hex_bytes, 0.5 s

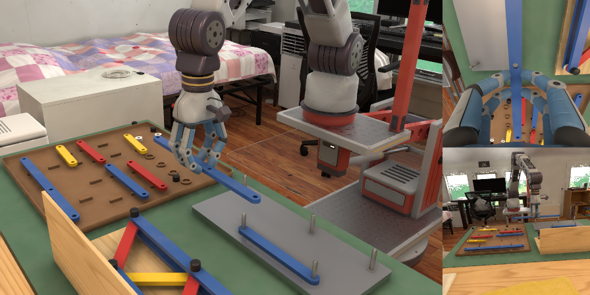R -42 391 786, 0 100 0, -78 -1 -62, 15, tips 18 -16 146, 18 15 147, -18 15 146, -18 -16 146. Base. Camera 508, 0 42 91, 100 -1 0

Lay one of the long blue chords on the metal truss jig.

D194D6829800800800FF7800800800800800800800800800800800800800800800
